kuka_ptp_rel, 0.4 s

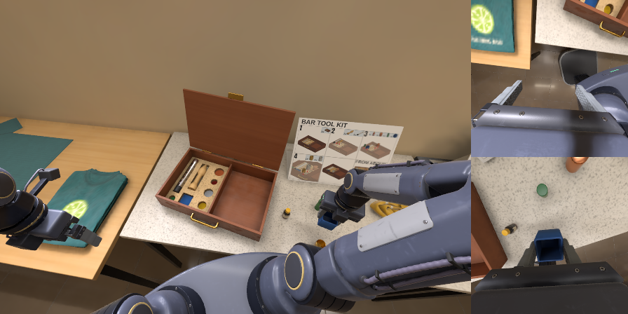R joints 20 -2 -26 136 -26 34 13, 207 -390 146, 0 0 -100, -63 -78 0, 49. L joints 7 -15 -5 119 -22 73 -25, 271 330 302, 0 0 -100, -34 -94 0, 110. Torso joints 576. Base. Head -14 50. Camera 45 -19 766, 62 -15 -77, -24 -97 0

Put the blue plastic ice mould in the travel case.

R: PTP_REL {A1 -1.57, A2 -0.06, A3 2.00, A4 0.92, A5 -1.36, A6 0.36, A7 4.69}
R: GRIP(42.1)
